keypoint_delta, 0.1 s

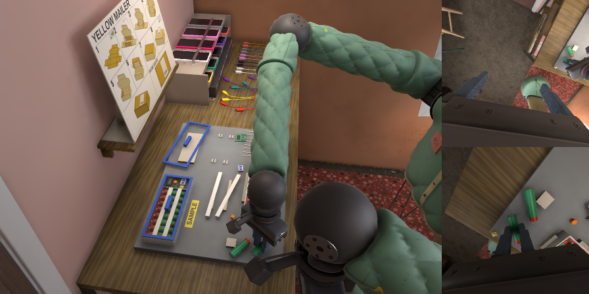R 90 811 530, 0 100 0, -67 0 74, 17. L 120 540 245, 0 100 0, 4 0 100, 110. Camera 865, -1 67 74, 100 2 0

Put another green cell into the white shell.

R499478514504499502505501491 L501500500
